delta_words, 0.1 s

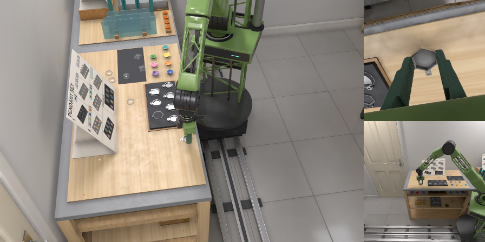R -11 1305 1044, 0 100 0, 20 0 -98, 37. Base. Camera 1359, -2 75 66, 100 3 0

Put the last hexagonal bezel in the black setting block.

R left 32 up 16 away 36 cw 1 close 3 B500500500
